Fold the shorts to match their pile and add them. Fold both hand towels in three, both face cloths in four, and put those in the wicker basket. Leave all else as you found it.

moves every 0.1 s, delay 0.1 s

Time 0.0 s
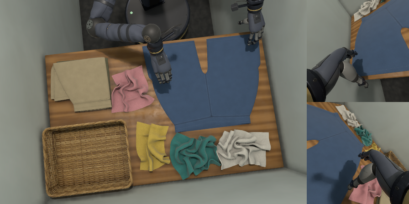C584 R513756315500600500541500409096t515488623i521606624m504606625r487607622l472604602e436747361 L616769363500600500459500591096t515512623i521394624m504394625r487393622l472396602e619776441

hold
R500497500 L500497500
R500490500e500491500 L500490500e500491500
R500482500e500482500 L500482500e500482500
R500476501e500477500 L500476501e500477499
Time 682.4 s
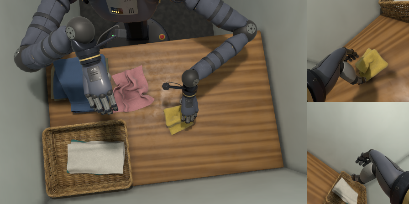C584 R469672268514587452524450417040t515519624i521574626m504574626r488575622l473576609e392691307 L537769265499600495491505599075t515498624i521408625m504408625r487408622l472407608e597726345

L499510486515496501500t500503500i500498500m500498500r500498500l500498499
L499510490515496501500t500507500i500494500m500492500r500492500l500494497
L499510494514496501500i500495500m500495500
L500511497509498501500l500497499
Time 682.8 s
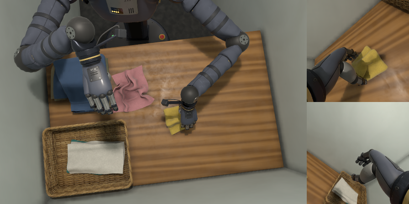C584 R469672268514587452524450417040t515519624i521574626m504574626r488575622l473576609e392691307 L536773260496598518485482597087t515504624i521403625m504403625r487402622l472402606e589728335

L500512499l500499500
L500513501
L500512501
L501513500
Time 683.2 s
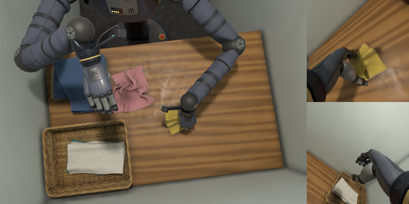C584 R469672268514587452524450417040t515519624i521574626m504574626r488575622l473576609e392691307 L536778260495596526483473595095t515508624i521398625m504398625r487397622l472399604e586730332

L500513500
L500510500
L500507500
L500505500
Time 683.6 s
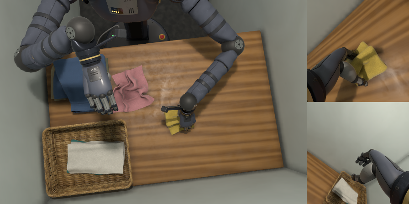C584 R469672268514587452524450417040t515519624i521574626m504574626r488575622l473576609e392691307 L536783260495597526483474595095t515508624i521398625m504399625r487397622l472400604e586732333

hold
Lm501498500
hold
L500503499
L501503493i499500500m501497500
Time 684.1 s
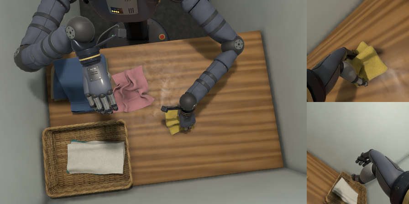C584 R469672268514587452524450417040t515519624i521574626m504574626r488575622l473576609e392691307 L536784259495597525483475595094t515508624i521398626m504400625r487397622l472400604e586732333

L502503485500501500500
L504503474499503500500
L505503466499503499500m500496500e485497483
L505503463499503500500m500495500
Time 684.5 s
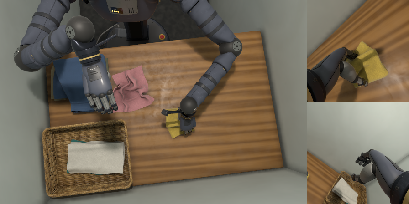C584 R469672268514587452524450417040t515519624i521574626m504574626r488575622l473576609e392691307 L537784253496597524485476596094t515508624i521399626m505400625r487397622l472400604e584733330

L506503464499503500500i500499499
L505503470499503500500
L503503478m500494500
L502502488i501498499
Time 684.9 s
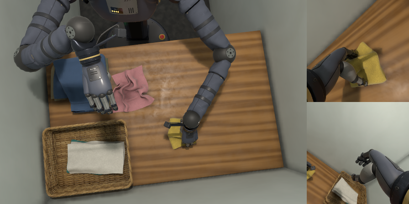C584 R469672268514587452524450417040t515519624i521574626m504574626r488575622l473576609e392691307 L539784239497597522489478597094t515508624i520399625m504400625r487397622l472400604e576732323

Li501498500m499494500
hold
hold
hold
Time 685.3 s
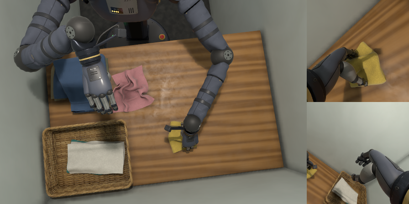C584 R469672268514587452524450417040t515519624i521574626m504574626r488575622l473576609e392691307 L539784236497598521489478597096t515508624i521397625m504396625r487397622l472400604e574731321

L500503500499500499500m500498500
L500503500497500499500
L501502501494500500500i500501500m500499500
L501502501491500500500
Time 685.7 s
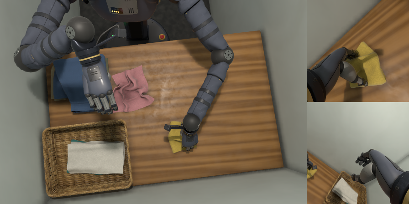C584 R469672268514587452524450417040t515519624i521574626m504574626r488575622l473576609e392691307 L539785236498598519489481598096t515508624i521397625m504396625r487397622l472400604e575732322

L500502501491500499500
L500501501491500499500m499500500
L499500501490500499500
L500501501490500499500m500501500
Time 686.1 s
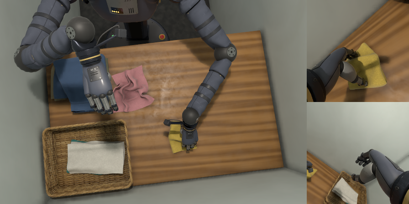C584 R469672268514587452524450417040t515519624i521574626m504574626r488575622l473576609e392691307 L539785235499600505489495599096t515508624i521398625m504396625r487397622l472400604e579734326

L500501501492500499500m501502500
L500501501495500499500
L499500500497500500500
hold
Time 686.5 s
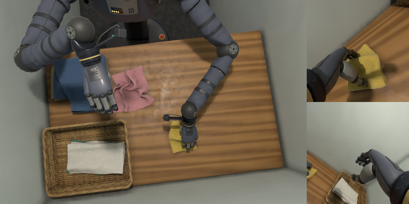C584 R469672268514587452524450417040t515519624i521574626m504574626r488575622l473576609e392691307 L539785235501600493489507599096t515509624i521398625m504397625r487397622l472400604e582735330

L500501500
hold
hold
L500501500
L500502500t500498500
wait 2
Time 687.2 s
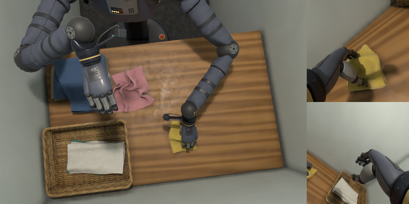C584 R469672268514587452524450417040t515519624i521574626m504574626r488575622l473576609e392691307 L539786235501600493489507599096t515509624i521398625m504398625r487397622l472400604e582736330

hold
L500502499t500497501
Lt501495501
L500502500
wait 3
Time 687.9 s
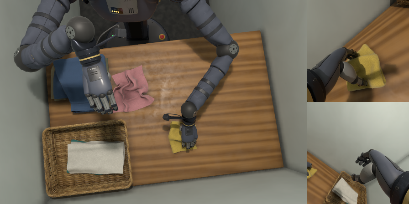C584 R469672268514587452524450417040t515519624i521574626m504574626r488575622l473576609e392691307 L539786235501600493489507599094t515507624i521398625m504398625r487397622l472400604e582736330

L501502506
L500501515
L500501524498500500500
L500500531e518496520
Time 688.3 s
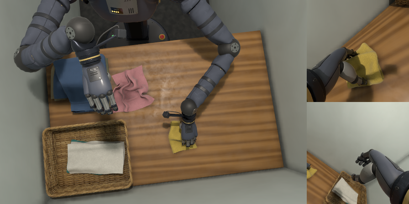C584 R469672268514587452524450417040t515519624i521574626m504574626r488575622l473576609e392691307 L539786239501600493489507599091t516503624i521398625m504398625r487397622l472400604e584736332

L500500534498500499500t500501500e518494521
L499499534498500499500t499504500
L499499534
L499499533499500500500
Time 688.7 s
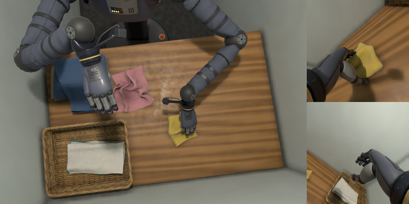C584 R469672268514587452524450417040t515519624i521574626m504574626r488575622l473576609e392691307 L539786254502599489489511599094t515506624i521398625m504398625r487397622l472400604e591734341

L499499533498501500500t500501500
L500500533
L500499533499500500500
L499499532499500500500
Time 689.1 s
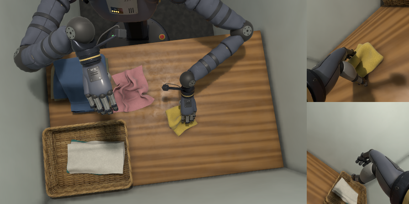C584 R469672268514587452524450417040t515519624i521574626m504574626r488575622l473576609e392691307 L539786268502599487490513599096t515508624i521398625m504398625r487397622l472400604e597732350

L499500526499500500500
L499500519
L500500510500500500500
hold
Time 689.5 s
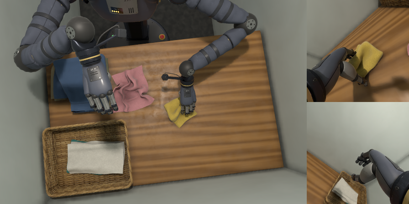C584 R469672268514587452524450417040t515519624i521574626m504574626r488575622l473576609e392691307 L539785278502599485489515598096t515508624i521398625m504398625r487397622l472400604e600730357

hold
hold
L499495500
L500490500
L500484500
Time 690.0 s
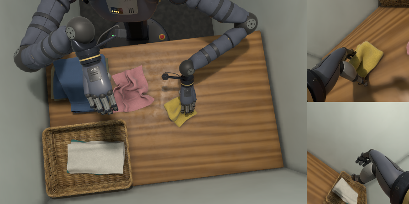C584 R469672268514587452524450417040t515519624i521574626m504574626r488575622l473576609e392691307 L539785278502599485489515598096t515508624i521398625m504398625r487397622l472400604e601730357

L500481500501499500500
L499485497505497501500
L498492493510494503500e494499483
L497496489513492504500
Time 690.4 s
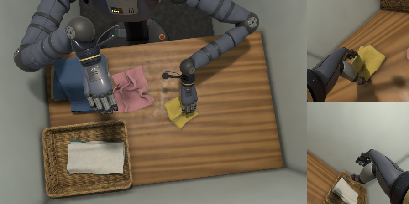C584 R469672268514587452524450417040t515519624i521574626m504574626r488575622l473576609e392691307 L538778278501599488487512598095t515508624i521398625m504398625r487397622l472400604e601728356

L495497485514491503500
L493497483514491503500
L493497482513492504500
L494498483513492504500
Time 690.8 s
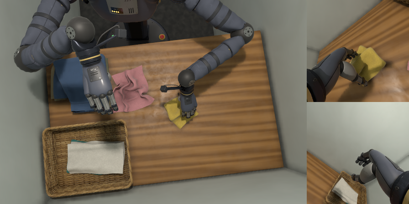C584 R469672268514587452524450417040t515519624i521574626m504574626r488575622l473576609e392691307 L536777273496600508475491596095t515508624i521398625m504398625r487397622l472400604e595730345

L495499484513492503500
L496500488513492503500
L498501493512493503500
L499506496507496502500
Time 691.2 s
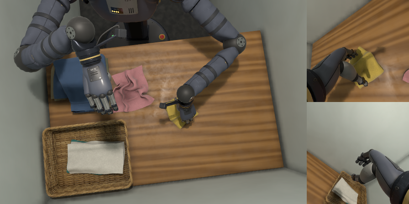C584 R469672268514587452524450417040t515519624i521574626m504574626r488575622l473576609e392691307 L534776267489596527465471589095t515508624i521398625m504398625r487397622l472400604e587731334

L500511499
L500513501
L501512501
L500510500
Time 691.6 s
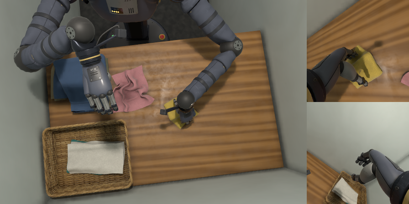C584 R469672268514587452524450417040t515519624i521574626m504574626r488575622l473576609e392691307 L533780266486593532462464585095t515508624i521398625m504398625r487397622l472400604e585733332

L500508500
L500505500
hold
hold
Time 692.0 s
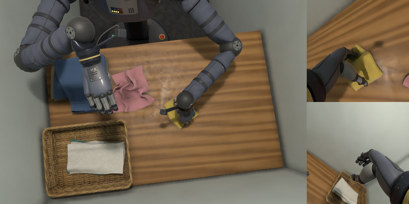C584 R469672268514587452524450417040t515519624i521574626m504574626r488575622l473576609e392691307 L534783266486594532462465586095t515508624i521398625m504398625r487397622l472400604e585734333

Lr501500499
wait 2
Lm500499500
L500502500
Li499500500
hold
Lr500500501
L501502500i500499500
L505502494500499500500
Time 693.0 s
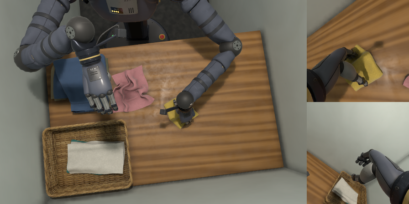C584 R469672268514587452524450417040t515519624i521574626m504574626r488575622l473576609e392691307 L534783266486594531462466586094t515508624i521399625m504399625r488398622l472400604e585734333

L510502487m500498500
L517502478500500500500e497495494
L522503471499500499500
L524503468499500499500
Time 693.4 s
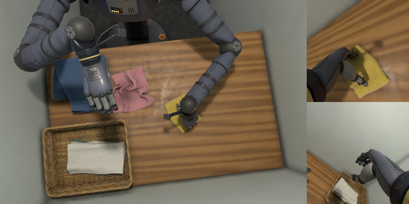C584 R469672268514587452524450417040t515519624i521574626m504574626r488575622l473576609e392691307 L539783259486594531461467586094t515508624i521399626m504399625r488398622l472400604e584733332

L523503468499500500500m499497500r499499499
L524502468498500500500
L524503468498500499500
L525503468m500497500
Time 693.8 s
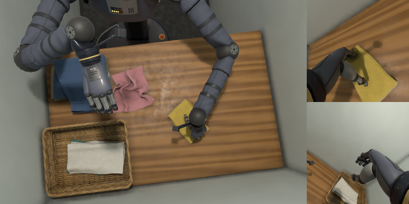C584 R469672268514587452524450417040t515519624i521574626m504574626r488575622l473576609e392691307 L549784245487595528461469587094t515508624i521399626m504399625r487398621l472400604e581732327

L523502469499500499500r500499500
L519503474499500499500
L514503481m500497500
L508502490499500500500i501499500
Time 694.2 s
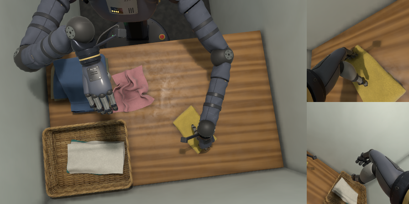C584 R469672268514587452524450417040t515519624i521574626m504574626r488575622l473576609e392691307 L557784233488596527461471587094t515508624i521399626m504399625r487397621l472400604e574731321

Lm500496500r501500500
hold
hold
L501503499499499499500t500496500i500501500m500502500r500505500l500504502
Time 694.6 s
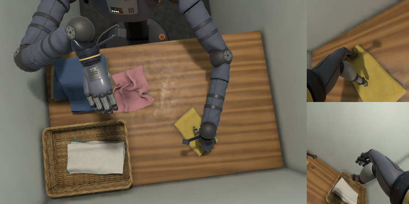C584 R469672268514587452524450417040t515519624i521574626m504574626r488575622l473576609e392691307 L558784232488596526461472588095t515508624i521399626m504398625r488397621l472400604e573730320

L500504499496498498500t500488500i500509500m500511500r500513500l500509504
L500505499494496497500i500510500m500511500l500505502
L499506499493495496500t500497500i500509500m500505500r500506500l500504502
L498506499492495495500t500497500i500502500m500504500r500503500l500502501
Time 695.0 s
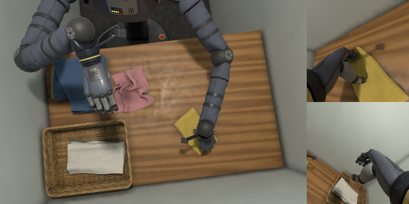C584 R469672268514587452524450417040t515519624i521574626m504574626r488575622l473576609e392691307 L558785231491598518456479588075t515497625i521407626m504408625r488409621l472407608e574731321

L498506499491495495500t500499500i500498500m500501500r500503500l500503501
L499506498491495495500t500492500i499500500m500501500r500504500l501504501e505503505
L499506498492495496500t500499500i500501499m500501500r499500500l501500500
L499505498493496496500t500497500i500500499m500502500r500503500l500502501
